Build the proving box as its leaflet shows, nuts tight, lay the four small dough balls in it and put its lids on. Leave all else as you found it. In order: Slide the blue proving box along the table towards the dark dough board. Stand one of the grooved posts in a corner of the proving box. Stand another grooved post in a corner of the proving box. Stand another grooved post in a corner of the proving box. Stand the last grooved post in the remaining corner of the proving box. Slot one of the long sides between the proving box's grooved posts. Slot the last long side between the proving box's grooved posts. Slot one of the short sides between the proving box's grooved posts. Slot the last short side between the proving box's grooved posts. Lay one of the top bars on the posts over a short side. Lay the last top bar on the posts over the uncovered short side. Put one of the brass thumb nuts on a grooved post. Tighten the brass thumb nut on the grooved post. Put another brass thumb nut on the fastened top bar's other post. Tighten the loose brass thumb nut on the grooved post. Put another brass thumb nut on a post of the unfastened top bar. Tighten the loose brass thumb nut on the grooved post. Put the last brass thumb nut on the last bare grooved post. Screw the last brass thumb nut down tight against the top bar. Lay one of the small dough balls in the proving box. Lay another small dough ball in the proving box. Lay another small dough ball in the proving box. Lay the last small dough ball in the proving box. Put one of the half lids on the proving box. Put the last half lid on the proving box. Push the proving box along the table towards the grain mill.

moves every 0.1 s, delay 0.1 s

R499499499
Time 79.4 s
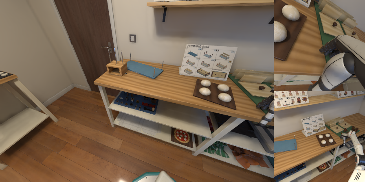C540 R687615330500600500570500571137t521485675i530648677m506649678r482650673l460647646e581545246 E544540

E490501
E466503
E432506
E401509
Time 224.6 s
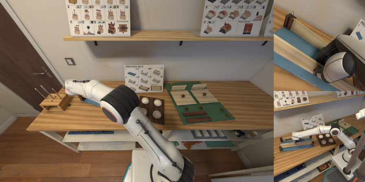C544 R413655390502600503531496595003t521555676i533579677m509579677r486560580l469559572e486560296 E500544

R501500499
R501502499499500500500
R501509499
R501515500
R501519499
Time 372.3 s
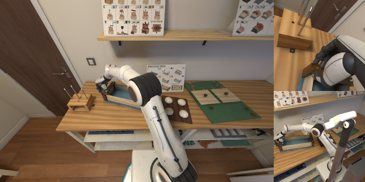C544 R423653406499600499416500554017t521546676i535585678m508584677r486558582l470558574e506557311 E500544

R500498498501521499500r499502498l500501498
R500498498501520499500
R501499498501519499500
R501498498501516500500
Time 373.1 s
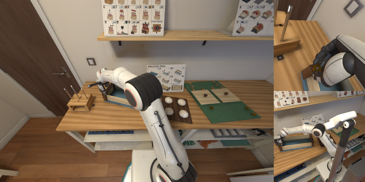C544 R423653406500600499446500584017t520546676i535584678m508584677r486560579l469559572e504553303 E500544

R501498499501506500500
R501499499500512500500
R501498499500515500500
R501498499500516499500t507531488i496483493r500501500
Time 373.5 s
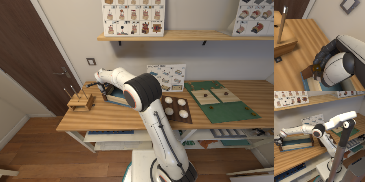C544 R423653406499600499456500590017t519546676i535584678m508585677r486560579l469559572e503552303 E500544

R501498499501517499500
R501498499501519500500
R501498499500523500500
R501498499500525499500
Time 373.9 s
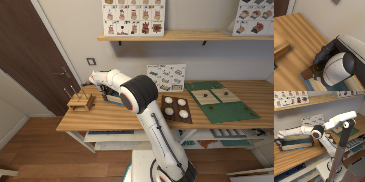C544 R423653406499600500481500598017t519546676i535584678m508585678r486561580l469559572e501553301 E500544

R501498499501517499500
Rt510532489
hold
hold
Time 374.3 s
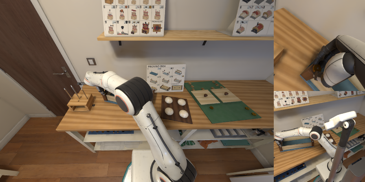C544 R423653406499600501500499600018t518546676i535584678m508585678r486561580l469559572e497555301 E500544

R501498499499512500500
R501498499499524500500
R501498499500527499500t512532488i496482494m500485493
R501498498500527499500
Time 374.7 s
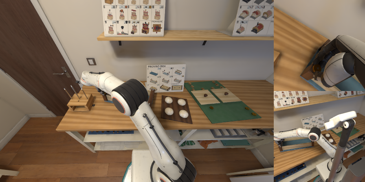C544 R423653406499600500521500598018t517546676i535584678m508585678r486561580l469559572e494558302 E500544

R501498498500526500500
R501498498500523500500
R501498498500515499500t517533488
hold
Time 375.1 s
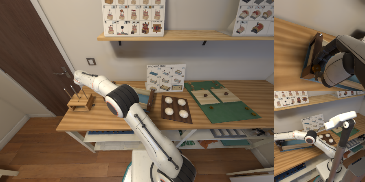C544 R423653406499600500553500585018t515546676i535583678m509586678r486561580l469559572e486566305 E500544

hold
Rt519533488i495482493m499484493
Rt515525492i496486495m499488495
R500498499500497500500t505509498i499495498m500496498
R500498499500495500500t499500500i501500500m500501500
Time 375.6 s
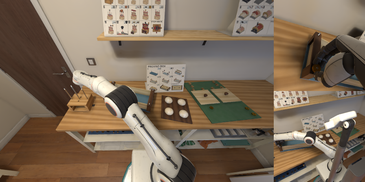C544 R423653406500600500555500584018t515546676i535584678m509585678r486561580l469559572e485569306 E500544

R500496499t500499500i500501500m500501500
R500494499499496500500t501498500i500502500m500502500
R500493499499483500500t501498500i499502500m500502500
R501494498500468501500t502495500i500506500m500504500r500499502l500499502
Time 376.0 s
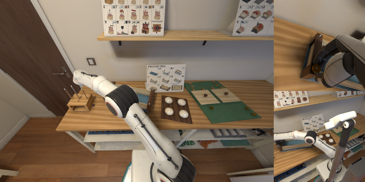C544 R423652406501600500549500587022t514544676i535586678m509589678r486561580l469559572e486567306 E500544

R502495498500460501500t503497501i499506500m500504500r500498506
R502497498500457501500t505499501m500502500r500498505l501497507
R502499499500461501500i499501500r500498509l501498504
R503499499500467502500t503500500l501498507
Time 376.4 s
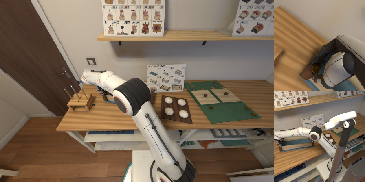C544 R423651406502600499496501600031t518540677i535592678m509592678r486559584l469558575e497555302 E500544

R502498499500472502500r500499507l501499506
R502498499500475502500t501500500r500500503l501499505
R502498499500478502500r500500502
R502498500500480502500l500500501
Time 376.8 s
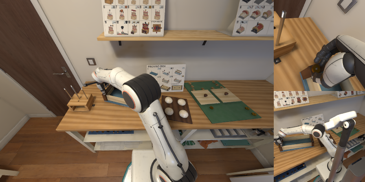C544 R423651406502600500454501589031t521541677i534592678m509592678r486557593l470555583e503552302 E500544

R502499500500480502500
R502499500499480501500
R502499499499479501500
R502499499499477501500
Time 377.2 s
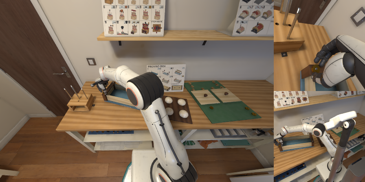C544 R423651406501600500429501571030t521541677i534592678m509592678r486557594l469555584e506553305 E500544

R502499500499475501500
R501499500499472502500
R501500500499469502500
R502500500499464501500
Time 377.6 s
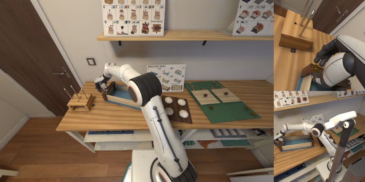C544 R423651406501600500408501540030t521541677i534592678m509592678r486557594l469555584e506557311 E500544

R502501500499464501500
R501505499499468501500
R501506499498478500500t500505500i500494500m500494500
R501505499498488500500
